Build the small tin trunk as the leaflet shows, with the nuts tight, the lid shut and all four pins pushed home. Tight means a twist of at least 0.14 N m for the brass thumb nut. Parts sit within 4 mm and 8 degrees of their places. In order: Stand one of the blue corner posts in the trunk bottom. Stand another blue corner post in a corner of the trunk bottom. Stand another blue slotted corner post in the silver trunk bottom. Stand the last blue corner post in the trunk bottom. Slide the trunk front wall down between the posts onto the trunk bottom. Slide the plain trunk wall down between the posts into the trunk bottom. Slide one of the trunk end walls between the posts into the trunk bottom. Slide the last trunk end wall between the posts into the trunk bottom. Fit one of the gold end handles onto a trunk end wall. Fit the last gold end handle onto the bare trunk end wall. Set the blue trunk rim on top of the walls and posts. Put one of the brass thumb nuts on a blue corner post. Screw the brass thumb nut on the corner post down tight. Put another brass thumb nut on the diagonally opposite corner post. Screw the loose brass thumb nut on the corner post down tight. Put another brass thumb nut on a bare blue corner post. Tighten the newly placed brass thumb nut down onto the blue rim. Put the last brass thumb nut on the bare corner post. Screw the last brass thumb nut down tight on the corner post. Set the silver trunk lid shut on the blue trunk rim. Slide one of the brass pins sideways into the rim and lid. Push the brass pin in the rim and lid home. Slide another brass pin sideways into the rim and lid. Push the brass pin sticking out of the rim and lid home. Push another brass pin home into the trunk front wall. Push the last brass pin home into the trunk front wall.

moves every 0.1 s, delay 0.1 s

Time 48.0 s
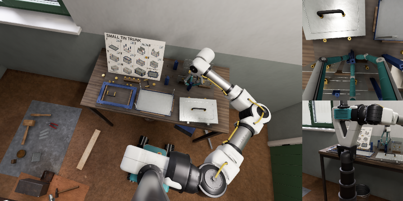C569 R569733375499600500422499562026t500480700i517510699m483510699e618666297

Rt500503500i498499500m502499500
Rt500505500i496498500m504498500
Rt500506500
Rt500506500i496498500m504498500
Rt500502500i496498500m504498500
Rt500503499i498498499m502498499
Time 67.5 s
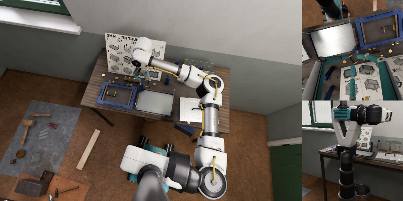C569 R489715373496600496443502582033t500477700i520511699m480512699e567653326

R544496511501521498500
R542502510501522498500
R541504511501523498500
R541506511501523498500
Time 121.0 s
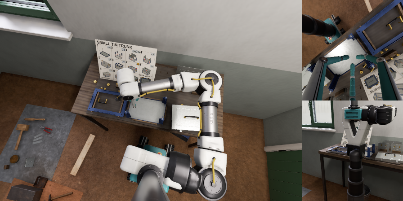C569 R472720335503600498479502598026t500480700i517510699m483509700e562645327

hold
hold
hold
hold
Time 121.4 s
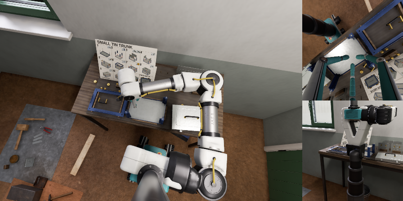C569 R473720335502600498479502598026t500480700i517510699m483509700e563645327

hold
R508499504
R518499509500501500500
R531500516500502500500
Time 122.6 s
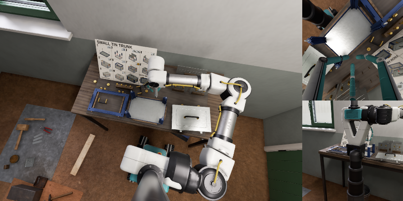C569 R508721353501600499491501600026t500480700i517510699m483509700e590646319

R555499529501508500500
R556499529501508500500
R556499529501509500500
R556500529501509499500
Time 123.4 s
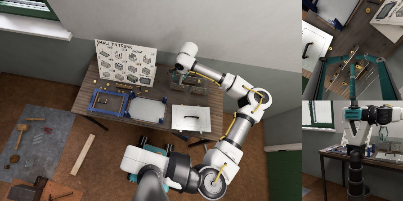C569 R548721375500600499511501599026t500480700i517510699m483509700e609647308

R553499528501506500500e509499492
R546502525
R539505520501503499500
R525511513
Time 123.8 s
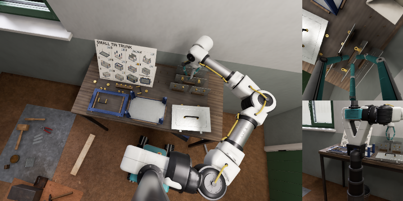C569 R566722385499600500517501598026t500480700i517510699m483509700e612647305

R514513507
R505510503
R500505500500501500500
hold
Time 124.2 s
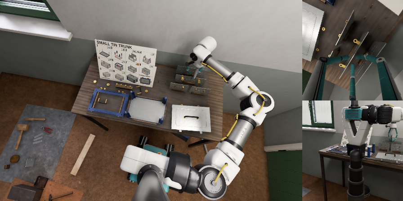C569 R571726387500600500518500598026t500480700i517510699m483509700e612650305

hold
hold
R498509499
R498519499
R498525498
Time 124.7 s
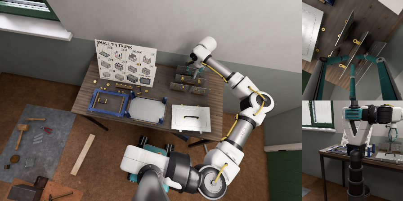C569 R571727387500600500519500598026t500480700i517510699m483509700e612650305

R499521499
R499513499
hold
hold
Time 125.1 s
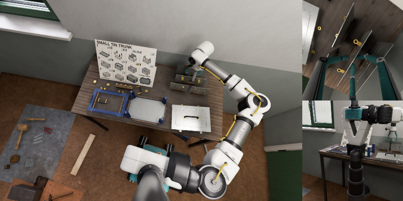C569 R571735387500600500519500598026t500480700i517510699m483509700e612655305

hold
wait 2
Rt500506500i496498500m505498500
hold
Rt500506500m505497500
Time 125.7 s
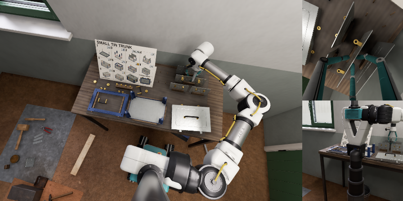C569 R571735387500600500519500598021t500484700i515509699m486508700e612655305

Rt500506500i496498500m504497500
Rt500506500m504497500
Rt500506500i496498501m505497500
Rt500506500i496498501m505497500
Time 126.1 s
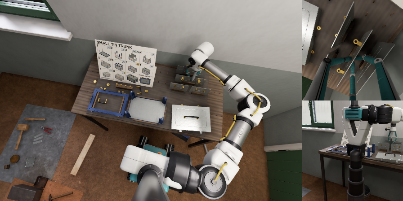C569 R571735387500600500519500598009t500492700i511506699m491506700e612655305

Rt500501500i496497500m505497500
Ri494496499m505496499
Rt500508496i493495496m507494496
Rt500516494i487491494m513490493
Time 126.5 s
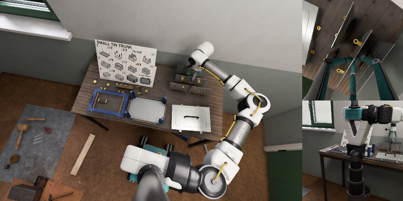C569 R571735387500600500519500598002t500492700i507505700m495505700e612655305

Rt500520492i482488491m519487490
hold
Ri484487491m517486490
Rt500517493m517485490
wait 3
R499488499
R498476499i485487492m516485491e500487501
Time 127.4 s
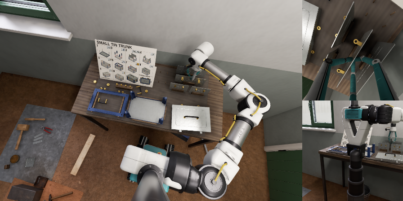C569 R571735387500600500519500598000t500495699i505504699m496504699e612655305

R497461499e500480501
R496452497e501475499
R492446493
R487444489i486486492m515484491
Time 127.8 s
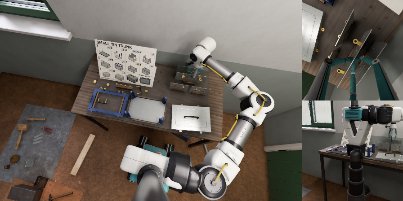C569 R571725387500600500519500598000t500495699i505504699m496504699e612649304

R479447482i482489491m519487490
R472451477
R465458470
R460463466e500479496
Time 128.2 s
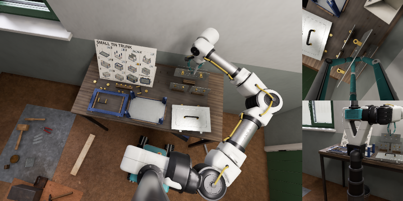C569 R565707382500600500519500598000t500495699i505504699m497504699e613640303

R455471462
R452476460
R450482458
R450486457
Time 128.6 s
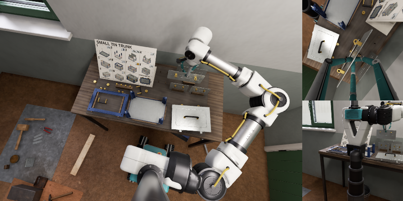C569 R550696369500600501519499598000t500495699i505504699m497504699e612633302

R450490456
R449492456e489488506
R449493457e486488508
R448493457e482486510
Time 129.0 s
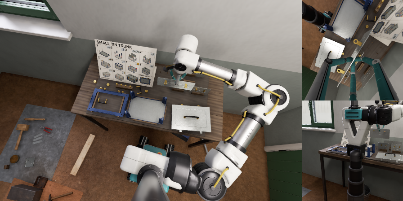C569 R534692354500600500519500598000t500495699i505504699m497504699e609629304

R449494456
R449494456
R449495456
R449496457
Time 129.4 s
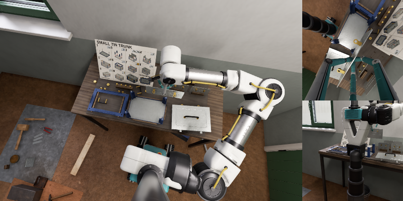C569 R516690339500600500519500598000t500495699i505504699m497504699e601624308

R449498457
R450503457
R454512460
R460521466
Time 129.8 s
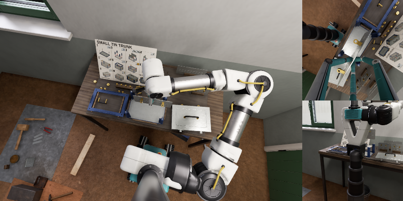C569 R499690325500600500519500598000t500495699i505504699m497504699e589620314

R472530476
R482534485
R492530493
R496523497
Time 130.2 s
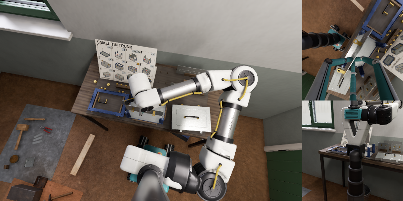C569 R489699315500600500519500598000t500495699i505504699m497504699e580622319

R498512499
hold
R499500499
hold
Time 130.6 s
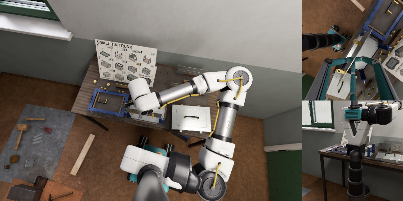C569 R488705314500600500519500598000t500495699i505504699m497504699e579625320

hold
hold
Ri482488491m518486490
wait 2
R499500500499500500500
R499501501497501500500
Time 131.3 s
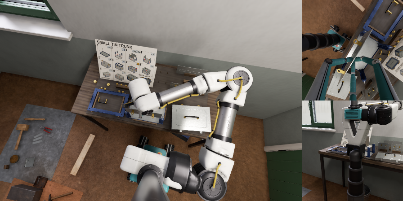C569 R488705314500600500519500598000t500495699i505504699m496504699e579625320

R499503501
R499503500
R498503499499500500500
R498502499
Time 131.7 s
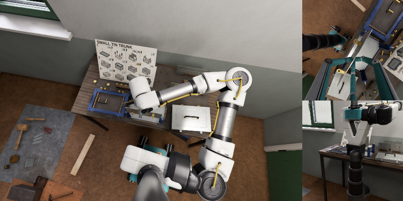C569 R488706314500600497520503598000t500495699i505504699m496504699e579627320

R498502500
R499502500
R499502499
R499502499
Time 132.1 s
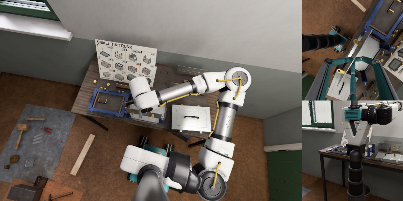C569 R488708315499600496520504598000t500495699i505504699m496504699e579628321

R498503499
R498505499
R498506499
R499506499
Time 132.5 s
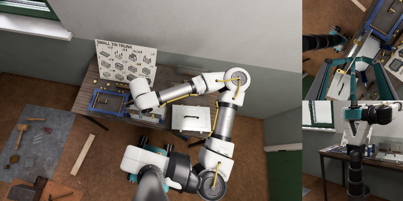C569 R488709315500600496520504598000t500495699i505504699m496504699e579628321

R499505499
R499503499
hold
hold
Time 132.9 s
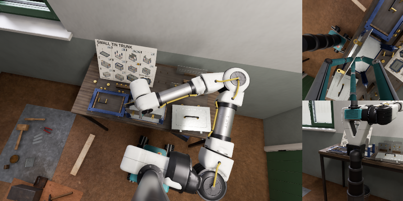C569 R488711315499600496520504598000t500495699i505504699m496504699e579630321

hold
hold
hold
R499500499
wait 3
R499509499
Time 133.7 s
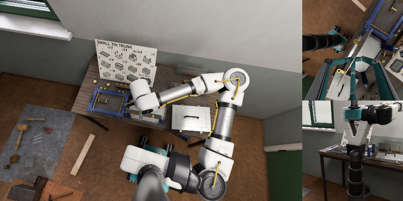C569 R488711314499600496520504598000t500495699i505504699m496504699e579630321

R499520499e498509502
R499534499
R499541500
R499542500
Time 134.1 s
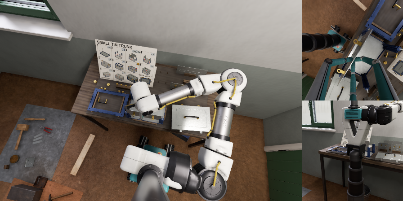C569 R488719315500600496520504598000t500495699i505504699m496504699e579633322

R499539499m517485490
R499529499
R499521499
hold
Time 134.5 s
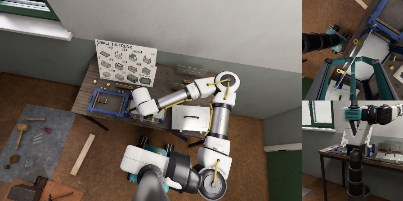C569 R488732314500600496520504598000t500495699i505504699m496504699e578641323

R499504499
hold
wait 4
Rt500509497i491494496m509492496
Rt500500499i500500501m500500501
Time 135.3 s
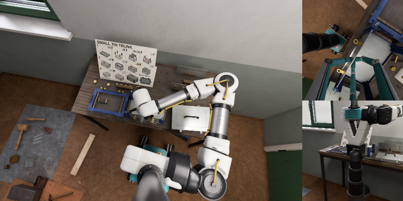C569 R488734314499600496520504598000t500494699i505505699m496505700e578643324

Rt500499500i501500500m499500500
Rt500499500i501501500m499501500
Rt500499500i502501499m498501499
Rt500498499m498501499
Rt500491500i508503500m491503500
Rt500489500i510504500m489504500
Ri508503501
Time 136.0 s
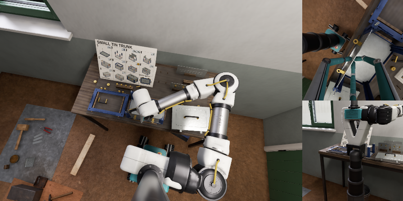C569 R488734314499600496520504598009t500489699i509507699m492507699e578643324

hold
hold
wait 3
R498489500
R499478500
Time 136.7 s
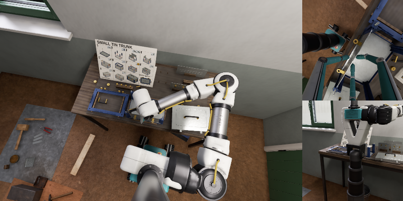C569 R488734314499600496520504598027t500480699i517510700m483510699e578643324

R501466503
R506463506
R516467517500500499500
R526475528
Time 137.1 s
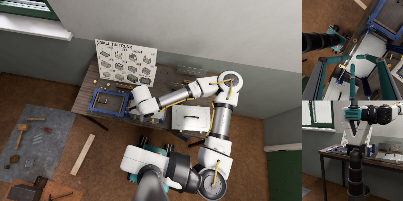C569 R489725316499600497520503598027t500480699i517510700m483510699e580637322

R537486538
R542493544
R546498547501500500500e537502482
R546500548e532502483
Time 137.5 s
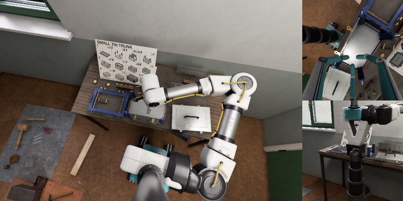C569 R500719327500600496520504598027t500480699i517510700m483510699e591635318

R546501548
R545501547
R546501547501499499500
R545501547
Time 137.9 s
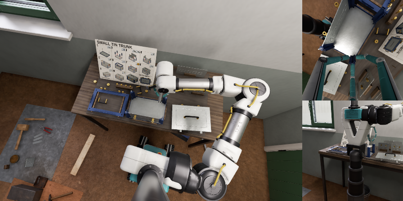C569 R516719344499600497520503598027t500480699i517510700m483510699e601636312

R546500548
R545501548502500499500e512505492
R545501548e508502494
R545501547
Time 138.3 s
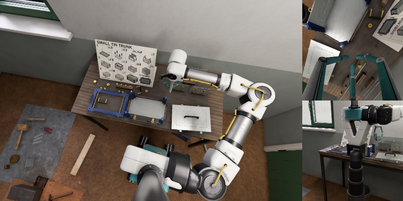C569 R533720362500600498519502598027t500480699i517510700m483510699e606638309

R546500547
R546499547
R545500547
R545501547502500499500e492507507
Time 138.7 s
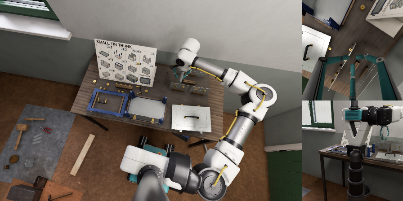C569 R549719378500600498519502598027t500480699i517510700m483510699e607638308

R545501547e488506509
R544500546e482505513
R539504540e479510515
R533507534e478510515
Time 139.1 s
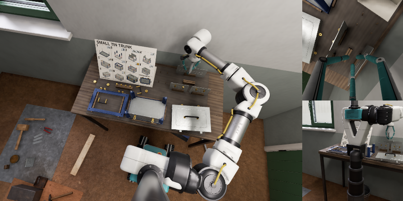C569 R565720395500600499519501598027t500480699i517510700m483510699e602642312

R522510523
R512513513
R504510505
hold
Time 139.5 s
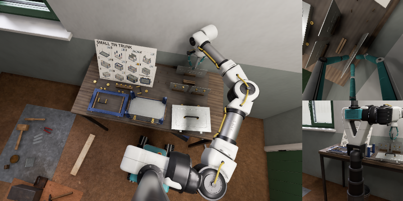C569 R574724405500600499519501598027t500480699i517510700m483510699e596645315

hold
hold
hold
hold
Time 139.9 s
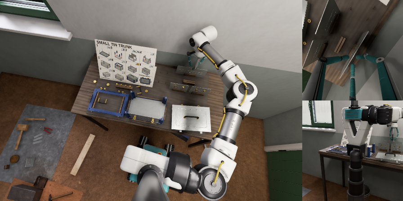C569 R575726405501600500519500598027t500480699i517510700m483510699e596646315

hold
R498498499
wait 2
R499509499
R499519498500499501500
R499525498
R499522499
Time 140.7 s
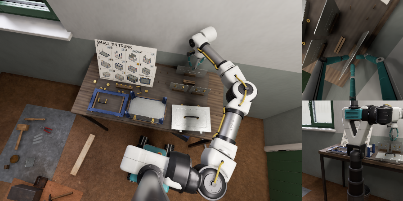C569 R575728405500600500519500598027t500480699i517510700m483510699e596647316

R499513499
hold
R498500499
hold
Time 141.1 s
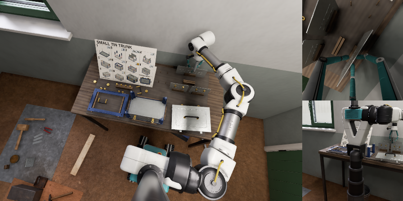C569 R575735405500600500518500598027t500480699i517510700m483510699e596651316

hold
Rt500504500i495497500m503498500
hold
Rt500504500i495497500m503498500
Rt500504500i495497500m503498500
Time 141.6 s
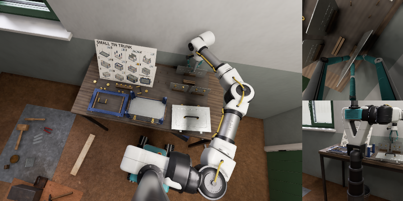C569 R575735405500600500518500598019t500484699i513507700m485509699e596651316

Rt500504500i495497500m503498500
Rt500504501i495497500m503498501
Rt500504501i495497500m503498501
Rt500505500i495497500m504498500
